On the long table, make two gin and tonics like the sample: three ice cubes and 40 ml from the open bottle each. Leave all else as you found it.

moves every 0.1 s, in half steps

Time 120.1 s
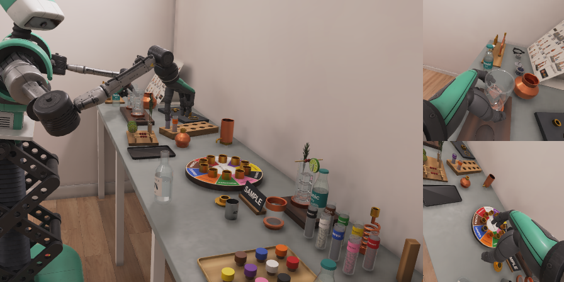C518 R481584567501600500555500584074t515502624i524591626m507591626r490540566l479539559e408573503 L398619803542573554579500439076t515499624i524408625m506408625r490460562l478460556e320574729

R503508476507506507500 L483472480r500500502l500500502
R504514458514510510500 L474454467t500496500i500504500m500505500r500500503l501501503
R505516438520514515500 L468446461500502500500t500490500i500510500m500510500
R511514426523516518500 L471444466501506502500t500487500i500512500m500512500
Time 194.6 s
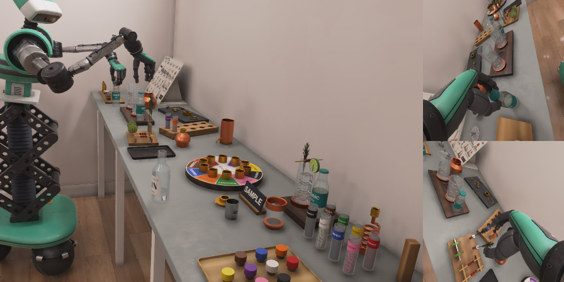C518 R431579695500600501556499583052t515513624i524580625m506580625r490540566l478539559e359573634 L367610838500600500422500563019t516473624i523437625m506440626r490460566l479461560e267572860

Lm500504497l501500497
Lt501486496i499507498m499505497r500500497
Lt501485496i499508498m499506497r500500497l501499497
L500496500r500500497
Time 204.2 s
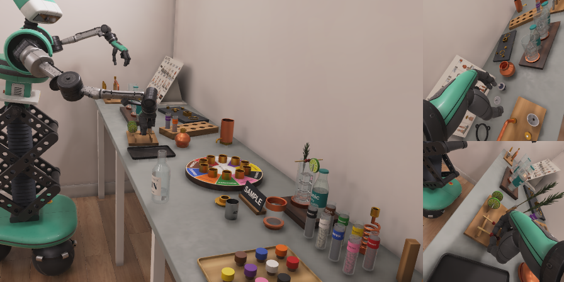C518 R437635667500600500471500596000t518535606i519555608m506544568r490541560l479541554e366583649 L366585863500600500403500525052t515487624i524420625m506420625r490460566l479461559e265564861

R457450523
R442448539500498500500
R434448556
R439448570501498502500 L500500500
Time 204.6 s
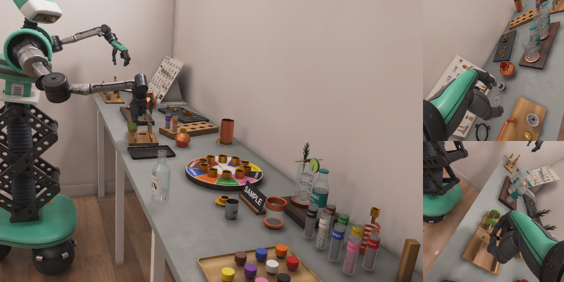C518 R424623676500600499470501595000t518535606i519555608m506544568r490541560l479541554e356583637 L366585863500600500403500525052t515487624i524420625m506420625r490460566l479461559e265564861

R449450580501498502500
R464452587
R474456592501498502500t500503499
R485458596m500500499r499501499
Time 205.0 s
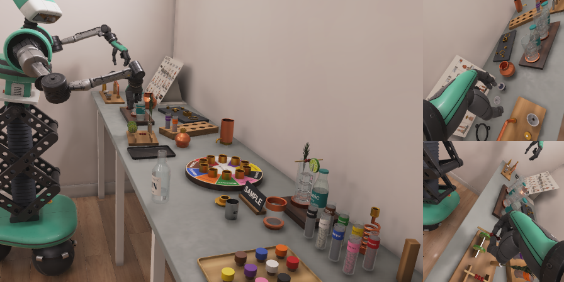C518 R417613695500600499468501595000t518535606i519555608m506544568r490541560l479541554e356584636 L366585863500600500403500525052t515487624i524420625m506420625r490460566l479461559e265564861

R490460597
R496462598l500500499
R497464600502498499500
R500464600e543498560
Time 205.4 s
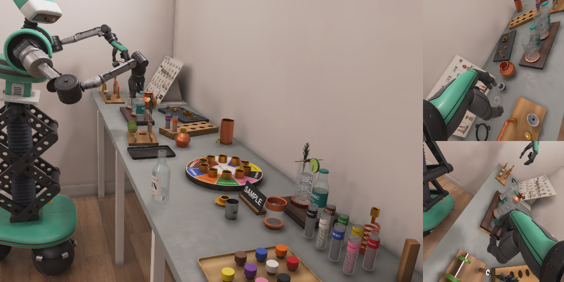C518 R416605717500600499467501594000t517535606i519555608m506544567r490542559l478541554e364586648 L366585863500600500403500525052t515487624i524420625m506420625r490460566l479461559e265564861

R503466601500498500500
R504468600501498502500
R503470601
R500474600
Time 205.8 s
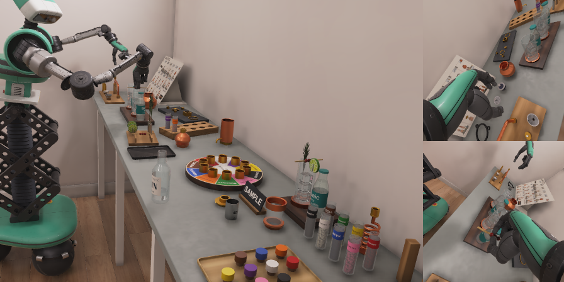C518 R416598739499600499466500594000t517535606i519555608m506544567r490542559l478541553e373584664 L366585863500600500403500525052t515487624i524420625m506420625r490460566l479461559e265564861

R498476602502498499500
R493482601
R486488595
R484500578
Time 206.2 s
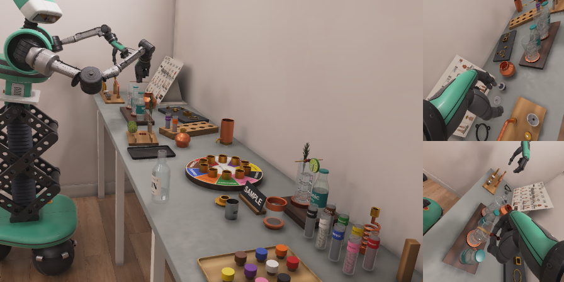C518 R414595761499600499465500594000t517535606i519555608m506544567r490542559l478541553e377581680 L366585863500600500403500525052t515487624i524420625m506420625r490460566l479461559e265564861

R484510558
R490520534
R495524513
R497518502
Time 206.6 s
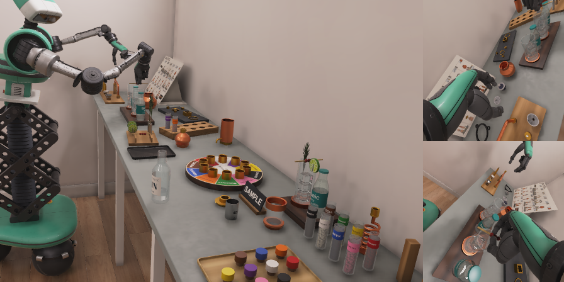C518 R412599767500600500465500594000t517535606i519555608m506544567r490542559l478541553e377583685 L366585863500600500403500525052t515487624i524420625m506420625r490460566l479461559e265564861

hold
hold
hold
R499510498500504497500
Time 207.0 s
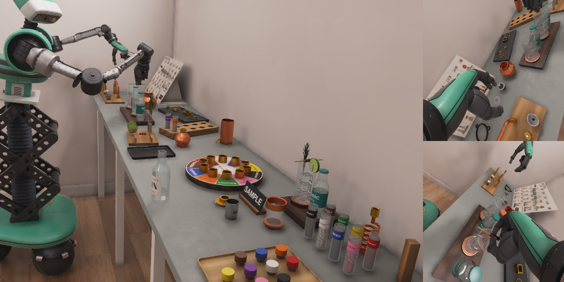C518 R412600767500600500465500594000t517535606i519555608m506544567r490542559l478541553e377583685 L366585863500600500403501525052t515487624i524420625m506420625r490460566l479461559e265564861

R497522495502506496500
R497524495500506497500
R499518496t500502500
R500512500t500501500i500499500
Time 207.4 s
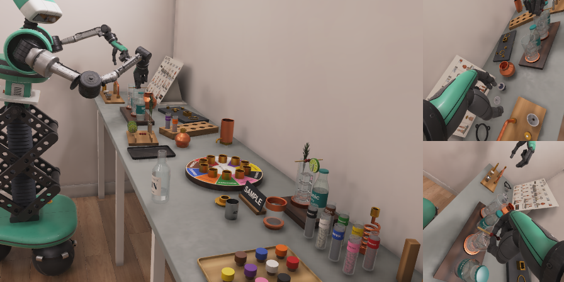C518 R412605766502600500469500595000t517535606i519555608m506544567r490542559l478541553e375586682 L366585863500600500403501525052t515487624i524420625m506420625r490460566l479461559e265564861

R500506500t500499500i500501500
hold
Rt500498500i500502500
Rt500497500i499503500
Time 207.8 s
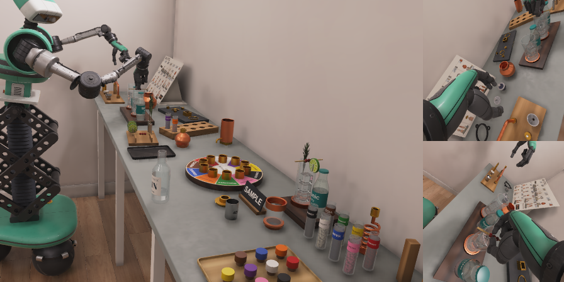C518 R412605766502600500469500595001t517534606i519557608m506544567r490542559l478541553e375587682 L366585863500600500403501525052t515487624i524420625m506420625r490460566l479461559e265564861

Rt500496501i499506500m500500501r500500501l500500501
Rt500498500m500500502r500500502l500500502
Rm500500505l500500503
Rm500500506r500500502l500500502
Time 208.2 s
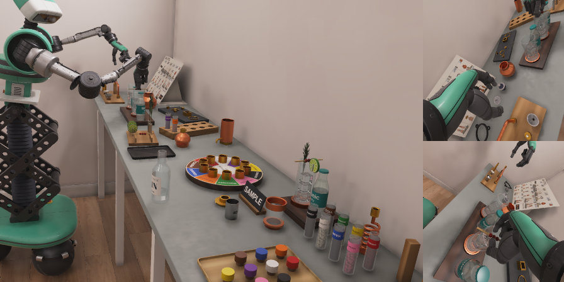C518 R412605766502600500469500595007t517531606i518562608m506543570r490542561l478541556e375587682 L366585863500600500403501525052t515487624i524420625m506420625r490460566l479461559e265564861

Rm500500502r500500502l500500502
Rm500500502r500500502
R499488498t500499500i500502499m500500502r500500502
R499472496l501500501
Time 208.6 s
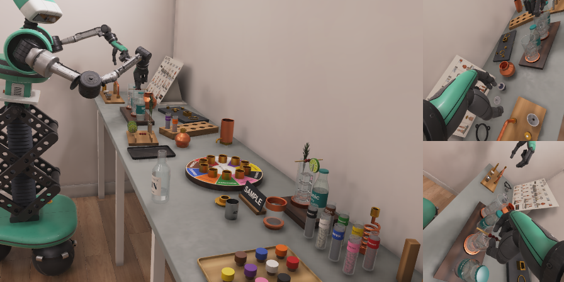C518 R412604766502600500469500595008t517531606i518564608m506543574r490542564l478541557e375587682 L366585863500600500403500525052t515487624i524420625m506420625r490460566l479461559e265564861

R501466477r500499501
R501474450r500499501e500490458
R503488422l500499501
R504496402r500499501
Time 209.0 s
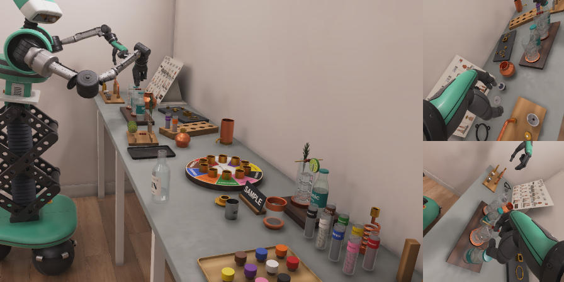C518 R412599753502600501469500595009t517530606i518564607m506543574r490541565l478540559e375585674 L366585863500600499403501525052t515487624i524420625m506420625r490460566l479461559e265564861

R505502393501502502500
R505506393
R505510393l501500501
R505514393498500501500
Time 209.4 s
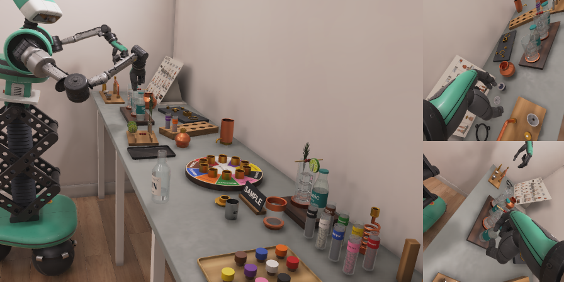C518 R414601730502600501470499595009t517530606i518564607m506543574r490540566l479539559e369586657 L366585863500600499403501525052t515487624i524420625m506420625r490460566l479461559e265564861

R507518395
R508522397
R509526398498502501500
R511528397
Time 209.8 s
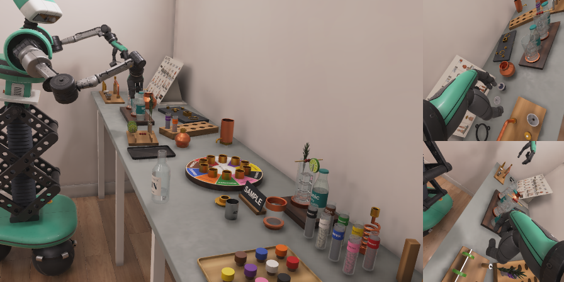C518 R416606707501600501471500596009t517530606i518564607m506543574r490540566l479539560e361585643 L366585863500600499403501525052t515487624i524420625m506420625r490460566l479461559e265564861

R512532399
R516534401
R521538405
R527542407e488488484
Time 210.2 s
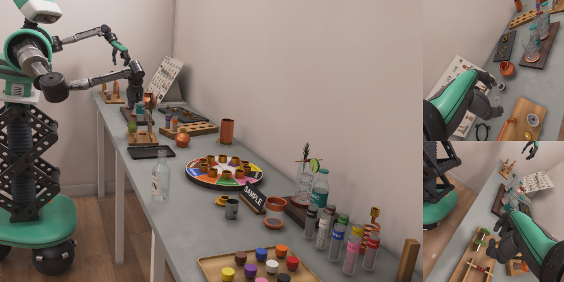C518 R420614686501600501471499596009t517530606i518564607m506543574r490540566l479539560e355583635 L366585863500600500403501525052t515487624i524420625m506420625r490460566l479461559e265564861

R538542422498502501500e507494503
R549538441e525502524
R555536466
R554534489
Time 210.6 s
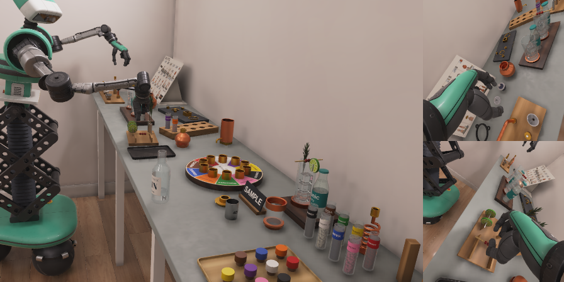C518 R431623674500600501472499596009t517530606i518564607m506543574r490540566l479539560e359583639 L366585863500600500403501525052t515487624i524420625m506420625r490460566l479461559e265564861

R541532503
R521530505
R508520504
R501508502500500500500
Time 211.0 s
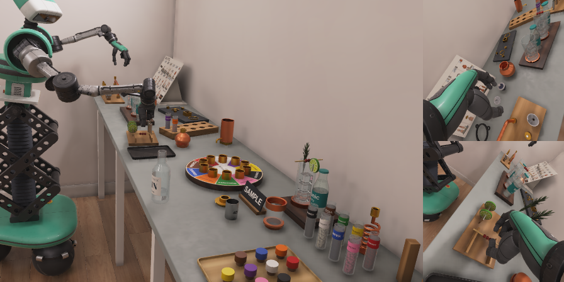C518 R435628675500600500472500596009t517530606i518564607m506543574r490540566l479539560e363584645 L366585863500600500403500525052t515487624i524420625m506420625r490460566l479461559e265564861

hold
hold
hold
hold
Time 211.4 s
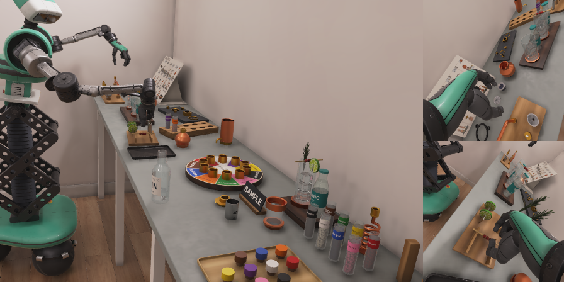C518 R435628675500600500472500596009t517530606i518564607m506543574r490540566l479539560e364584645 L366585863500600500403500525052t515487624i524420625m506420625r490460566l479461559e265564861

R501514504
R502530506
R502540506
R501540502
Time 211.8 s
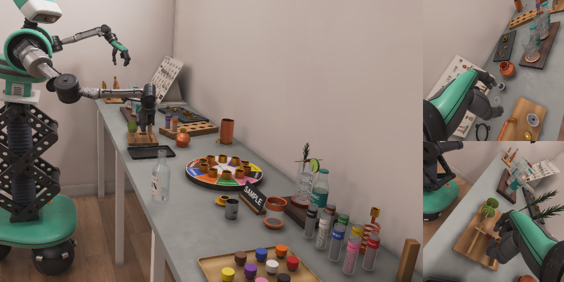C518 R435635676500600500472500596009t517530606i518564607m506543574r490540566l479539560e364585647 L366585863500600500403501525052t515487624i524420625m506420625r490460566l479461559e265564861

R500532500
R500522500t500503500i500498500
R500512500t500505500i500495500
R500506500
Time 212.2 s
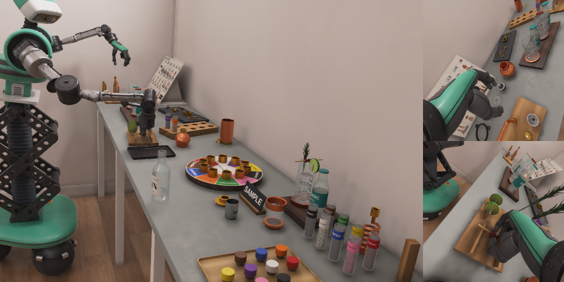C518 R435640676500600500472500596004t517533606i518561608m506543574r490540566l479539560e364587648 L366585863500600500403501525052t515487624i524420625m506420625r490460566l479461559e265564861

Ri500495500
Ri500495500
Rt500501500i500495500
Rt500502500i500495500
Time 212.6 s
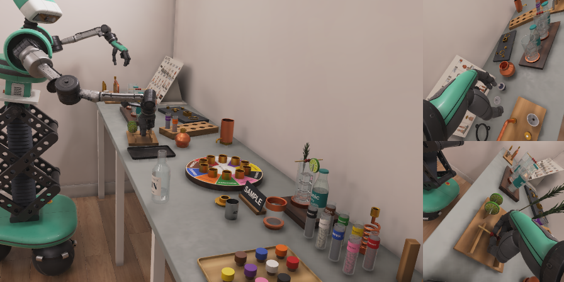C518 R435640676500600500472500596000t517535607i518557608m506543574r490540566l479539560e364587648 L366585863500600500403501525052t515487624i524420625m506420625r490460566l479461559e265564861

Rt500499499i500499499
Rt501500498m500500498r500500498l500500498
Rt501502498i501498498m500500497r500500497
Rm500500497r500500497l500500497
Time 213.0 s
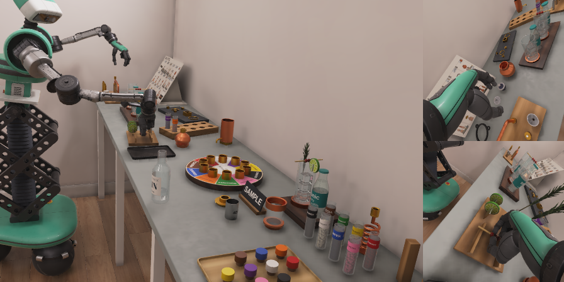C518 R435640676500600500472500596000t518535605i519556607m507543572r490540564l479539558e364587648 L366585863500600500403500525052t515487624i524420625m506420625r490460566l479461559e265564861

Rt500502500i500498500m500500497r500501498
Rm500500497r500501498l500501498
R498496501
R497480500i500498499
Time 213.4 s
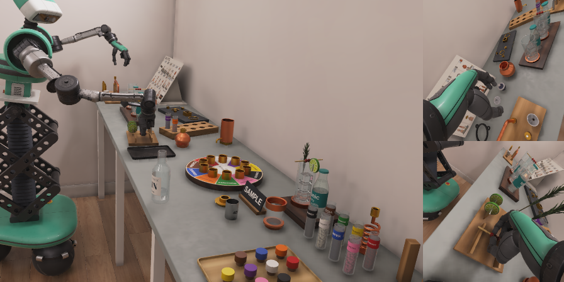C518 R435639676500600500472500596000t518535606i519555608m507543569r490541561l478540556e364587648 L366585863500600500403500525052t515487624i524420625m506420625r490460566l479461559e265564861

R493460497
R475442496
R454432501
R444428518500498500500e461482444
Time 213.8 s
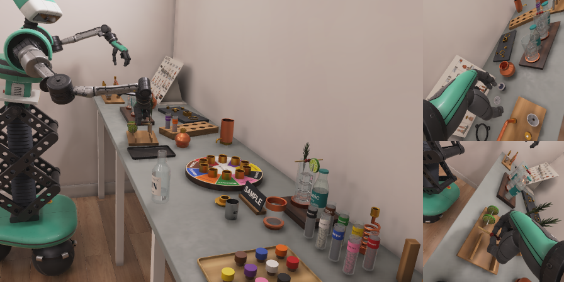C518 R430628676500600500472500596000t518535606i519555608m507543569r490541561l478540556e359585641 L366585863500600500403500525052t515487624i524420625m506420625r490460566l479461559e265564861

R442428539
R449436566498498501500
R460444585
R470454597501498502500t500503499i500497498m500500499r500501499l501500499
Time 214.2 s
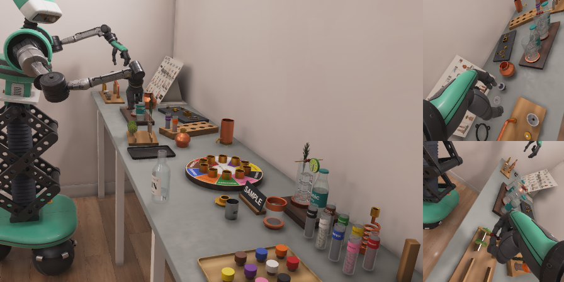C518 R418613691501600499470501596000t518535606i519555608m507543569r490541561l478540555e355582635 L366585863500600500403500525052t515487624i524420625m506420625r490460566l479461559e265564861

R478460601r500501498
R482466603501498502500i500497499
R485470604i500498499
R487472607503498500500
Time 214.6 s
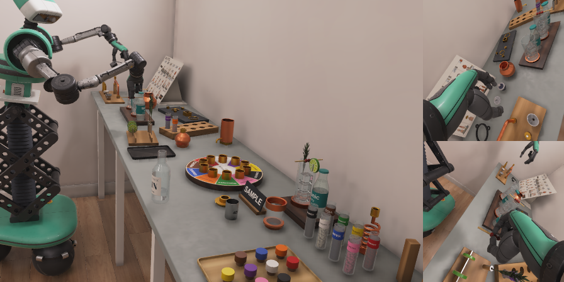C518 R414606714500600499469501595000t517535606i519555608m507543568r490542560l479541554e362586644 L366585863500600500403500525052t515487624i524420625m506420625r490460566l479461559e265564861

R487474607502496499500r500500501
R487476607
R490478607
R490480607501498502500
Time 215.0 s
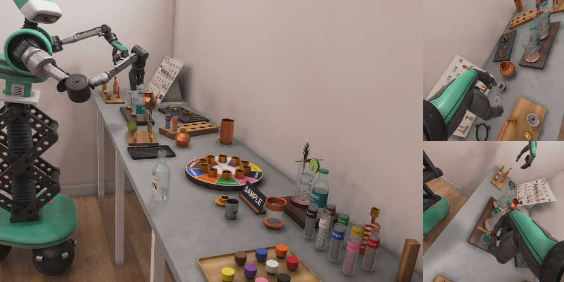C518 R412601738500600499467501594000t517535606i519555608m507543568r490542560l479541555e370587660 L366585863500600500403500525052t515487624i524420625m506420625r490460566l479461559e265564861

R489482609
R486484608502498499500
R484484609e520484574
R481486609502498499500
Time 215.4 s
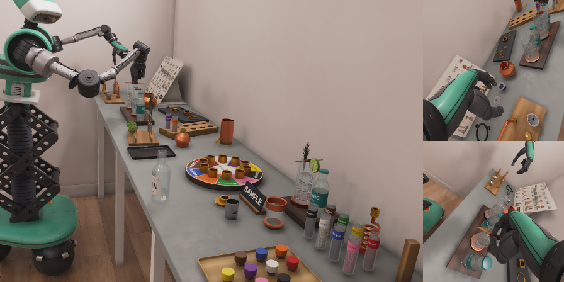C518 R408597762500600499466501594000t517535606i519555608m507543568r490542560l479541555e376585677 L366585863500600500403500525052t515487624i524420625m506420625r490460566l479461559e265564861

R480488607
R477492607502498499500i501497498r500500499
R475494606m500501499l500500499
R472496606500498500500
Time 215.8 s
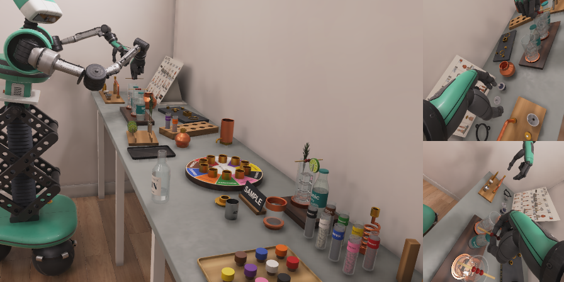C518 R403595785500600499464501593000t517535606i519555607m507544567r490541560l479541554e377580695 L366585863500600500403500525052t515487624i524420625m506420625r490460566l479461559e265564861

R471500601i500497499
R472506586502498499500
R476512566
R484520540
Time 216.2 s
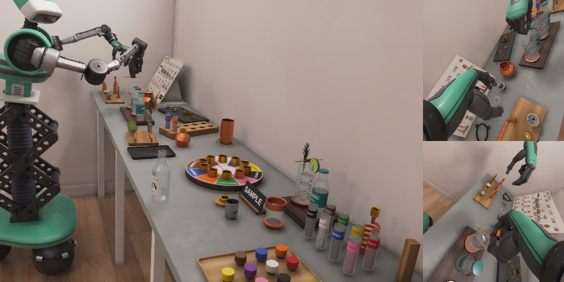C518 R397597801500600499463501593000t517535606i519555608m507544567r490541560l479541554e374577711 L366585863500600500403500525052t515487624i524420625m506420625r490460566l479461559e265564861

R493522517
R499516506
Rm500500501l500500501
hold
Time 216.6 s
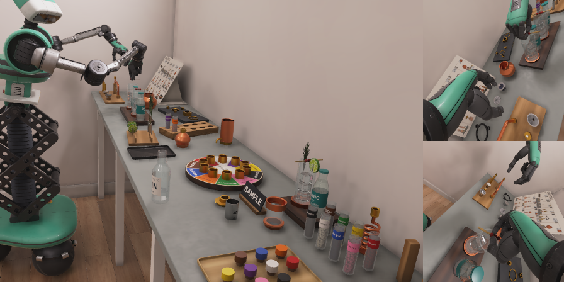C518 R397600804500600499463501593000t517535606i519555608m507544567r490541560l478540554e373578712 L366585863500600500403500525052t515487624i524420625m506420625r490460566l479461559e265564861

Rr500500501
R500500497
R500506497502506499500
R502514499502512496500
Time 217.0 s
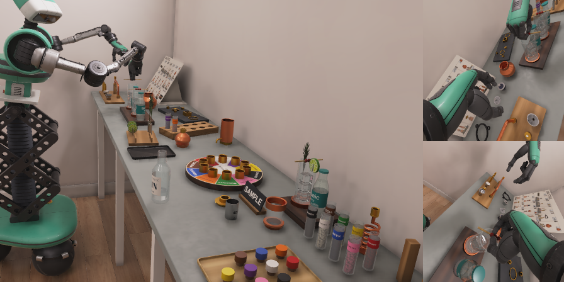C518 R397601803501600500466500594000t517535606i519555608m507544568r490541560l478541555e373579711 L366585863500600500403501525052t515487624i524420625m506420625r490460566l479461559e265564861

R502522499502512496500
R499524498t500501500i500498499
R499516498502502499500i500499500
R500508500t500499500i500501500
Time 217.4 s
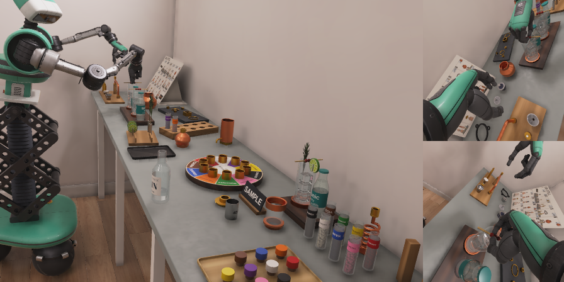C518 R397605803503600501470500595000t517535606i519555608m507544568r490541560l478541555e373582709 L366585863500600500403500525052t515487624i524420625m506420625r490460566l479461559e265564861

hold
Rt500498500i500502499
Rt500497501i499503500
Rt500496500i499505500
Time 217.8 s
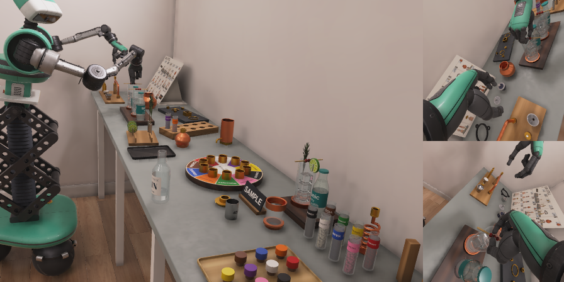C518 R397605803503600501470500595003t517533607i518557608m507544568r490541560l478541555e373583709 L366585863500600500403501525052t515487624i524420625m506420625r490460566l479461559e265564861

Rt500498500i499505500m500499503r500500502l500500502
R500496500m500498504
R500480500m500500505
R499464498m500500502r500500502l500500502
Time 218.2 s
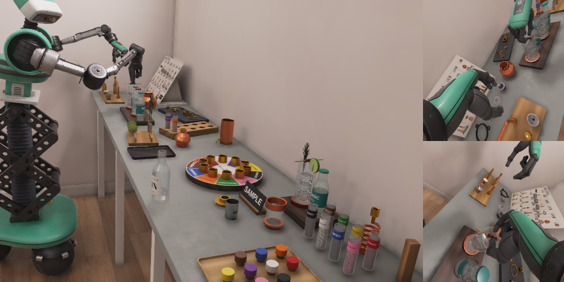C518 R397603803503600501470500595007t517531607i518562608m507543572r490541562l478540557e373582709 L366585863500600500403500525052t515487624i524420625m506420625r490460566l479461559e265564861

R499456498m500500502
R500454500m499500502r500500502
R500462500e507474503
R499474498r500499501l501499501
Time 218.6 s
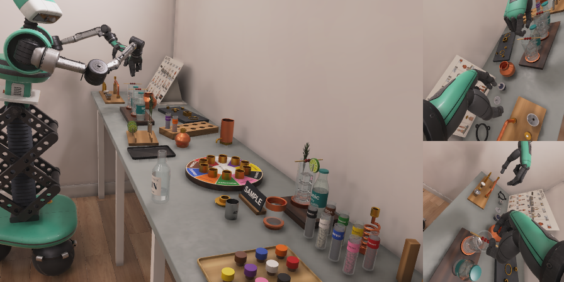C518 R397594803503600501470500595007t517531607i518563608m506543574r490541565l478540558e374577710 L366585863500600500403501525052t515487624i524420625m506420625r490460566l479461559e265564861

R500486497r500499501
hold
Rr500500501
hold
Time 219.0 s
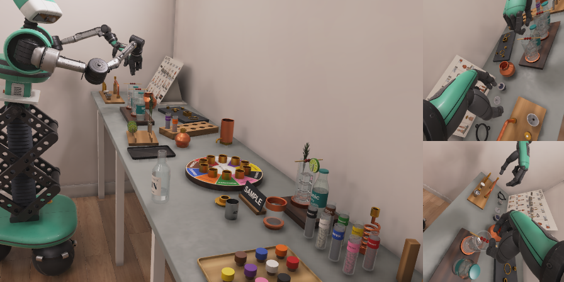C518 R397593803503600501470500595007t517531607i518563608m506543574r490540566l479539559e374576710 L366585863500600500403500525052t515487624i524420625m506420625r490460566l479461559e265564861

R498500501
Rt501497504i500503505m500500504
R500500500t501487514i499516515m499505522
Rt500471518i500531517m499527543
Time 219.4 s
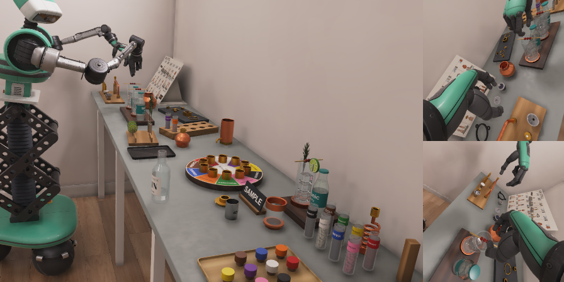C518 R397593803503600501470500595022t518522617i517575620m505544590r490541566l479539559e374576710 L366585863500600500403501525052t515487624i524420625m506420625r490460566l479461559e265564861

Rt499464511i505533510m500552544
Rt499472502i504522501m501551526
Rt498486498i505511498m501534507
Rt498494499m501517500
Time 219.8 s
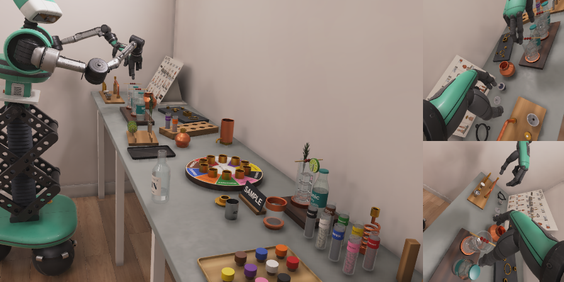C518 R397593803503600501470500595096t516489623i522604625m506600626r490541566l479539559e374576710 L366585863500600500403501525052t515487624i524420625m506420625r490460566l479461559e265564861

hold
Rm500504499
R502500489t500504501i500495501m500496499
R506498464t500510502i500489501m500489500
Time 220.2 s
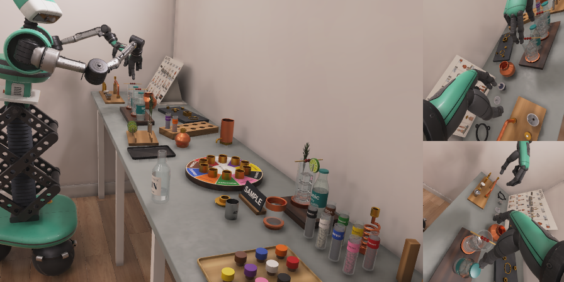C518 R397593802503600501470500595096t515490623i523602625m506603625r490541566l479539559e375576709 L366585863500600500403501525052t515487624i524420625m506420625r490460566l479461559e265564861

R510496434t500515501i500488500m500488500
R516492408498502501500i500489500m500488500
R518490394t500507500i500488500m500488500
R518490390i500487500m500488500
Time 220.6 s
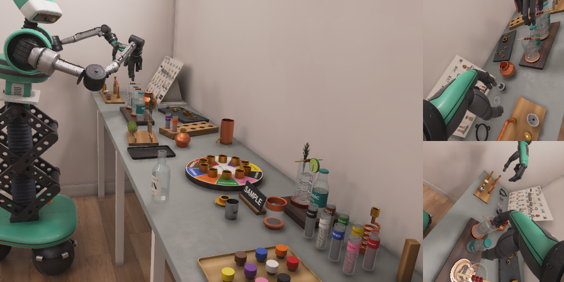C518 R401592782503600501471500596066t515504625i523585625m506587625r490541566l479539559e377580695 L366585863500600500403501525052t515487624i524420625m506420625r490460566l479461559e265564861

R518494390t500502498i500488500m500488500
R519496391t500508500i500488500m500488500
R520500390500500503500t500511500i500488500m500488500
R520508390t500511500i500488500m500488500
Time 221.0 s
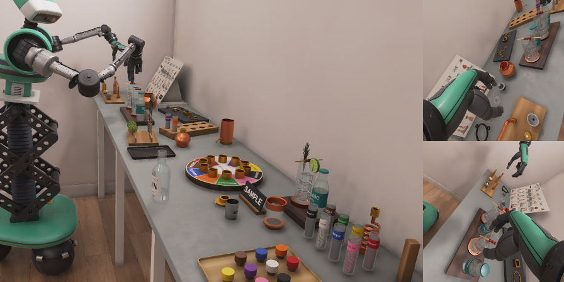C518 R405591758502600501471499596042t515513625i523569625m506571625r490541566l479539559e376584677 L366585863500600499403501525052t515487624i524420625m506420625r490460566l479461559e265564861

R523518393t500511500i500495500m500495500
R524530395498500501500t500511500i500496500m500495500e476506421
R524540399t500511500m500496500
R524546402498502501500t500501500i500498500m500498500
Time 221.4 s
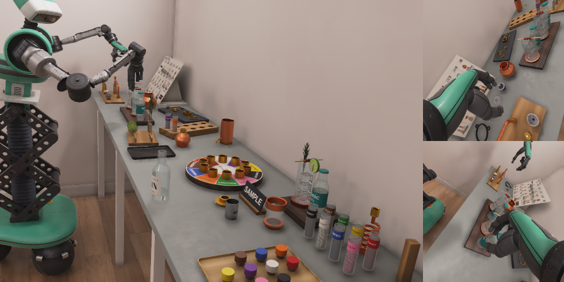C518 R411599736502600501471499596023t515526625i523564626m506564625r490541566l479539559e370586660 L366585863500600499403501525052t515487624i524420625m506420625r490460566l479461559e265564861

R524548402t500504499i500496499m500496499r500500498l500500499
R523544401498500501500t500504500i500499500m500499500r500499500l500500501
R523540401t500505499i500499499m500499499l500499500
R521536402498500501500t500501500i500502500m500501500r500500501l500500501
